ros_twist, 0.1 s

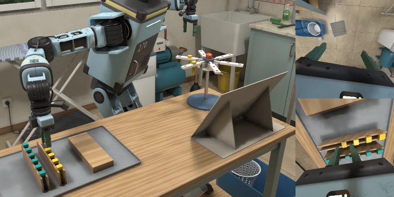R 64 -773 108, 1 0 -100, 86 -51 1, 31. L 162 539 238, 0 0 -100, -77 64 0, 110. Base. Camera 856 -1549 770, -39 82 -42, 90 43 0

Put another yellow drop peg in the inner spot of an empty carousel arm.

right_twist: {linear: {x: -0.002, y: -0.002, z: -0.012}, angular: {x: 0.00, y: 0.00, z: 0.00}}
right_gripper: {position: 0.031}
left_twist: {linear: {x: 0.000, y: 0.000, z: 0.000}, angular: {x: 0.00, y: 0.00, z: 0.00}}
left_gripper: {position: 0.110}
cmd_vel: {linear: {x: 0.000, y: 0.000}, angular: {z: 0.00}}
